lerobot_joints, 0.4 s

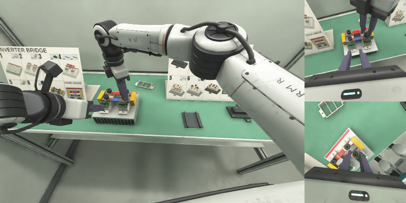R joints 101 -11 -103 45 -72 87 120, 539 65 111, 0 0 -100, -92 -39 0, 31. L joints 80 60 -75 141 -124 80 65, 449 162 148, 62 -18 -77, -29 -96 0, 32. Torso joints 383. Base. Camera 149 -12 472, 67 -10 -73, -15 -99 0
{"right_j1.pos": 100.8, "right_j2.pos": -10.6, "right_j3.pos": -103.3, "right_j4.pos": 44.7, "right_j5.pos": -71.6, "right_j6.pos": 87.2, "right_j7.pos": 120.5, "right_grip.pos": 24, "left_j1.pos": 80.3, "left_j2.pos": 59.6, "left_j3.pos": -74.8, "left_j4.pos": 140.8, "left_j5.pos": -123.8, "left_j6.pos": 80.2, "left_j7.pos": 64.5, "left_grip.pos": 25, "t1.pos": 383.3, "forward.pos": 0.0, "left.pos": 0.0, "turn_left.pos": 0.0}

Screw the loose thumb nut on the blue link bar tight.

{"right_j1.pos": 99.5, "right_j2.pos": -10.0, "right_j3.pos": -100.3, "right_j4.pos": 45.2, "right_j5.pos": -74.7, "right_j6.pos": 88.1, "right_j7.pos": 70.8, "right_grip.pos": 24, "left_j1.pos": 80.3, "left_j2.pos": 59.6, "left_j3.pos": -74.8, "left_j4.pos": 140.8, "left_j5.pos": -123.8, "left_j6.pos": 80.2, "left_j7.pos": 64.5, "left_grip.pos": 25, "t1.pos": 383.3, "forward.pos": 0.0, "left.pos": 0.0, "turn_left.pos": 0.0}
